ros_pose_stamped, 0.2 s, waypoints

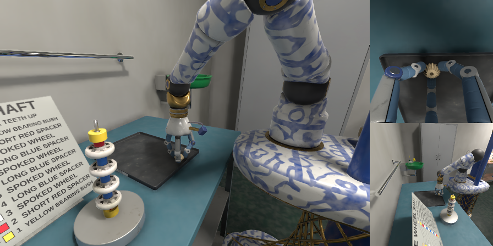R 401 128 22, -1 0 -100, 60 80 -1, 27, tips 0 -21 146, 19 11 146, -18 11 146. Base. Camera 147 603 338, 42 -85 -34, -90 -44 1
pose: {position: {x: 0.4007, y: 0.1284, z: 0.0218}, orientation: {x: -0.318, y: -0.948, z: 0.001, w: 0.007}}
gripper: {position: 0.0268}
thumb: {thumb_x: 0.0000, thumb_y: -0.0205, thumb_z: 0.1462}
index: {index_x: 0.0192, index_y: 0.0113, index_z: 0.1457}
middle: {middle_x: -0.0184, middle_y: 0.0110, middle_z: 0.1460}
base: {forward: 0.0000, left: 0.0000, turn_left: 0.000}

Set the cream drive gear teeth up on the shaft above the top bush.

pose: {position: {x: 0.4002, y: 0.1278, z: 0.0483}, orientation: {x: -0.318, y: -0.948, z: 0.001, w: 0.007}}
gripper: {position: 0.0118}
thumb: {thumb_x: 0.0000, thumb_y: -0.0053, thumb_z: 0.1388}
index: {index_x: 0.0002, index_y: -0.0001, index_z: 0.1356}
middle: {middle_x: 0.0009, middle_y: -0.0011, middle_z: 0.1351}
base: {forward: 0.0006, left: -0.0004, turn_left: 0.001}
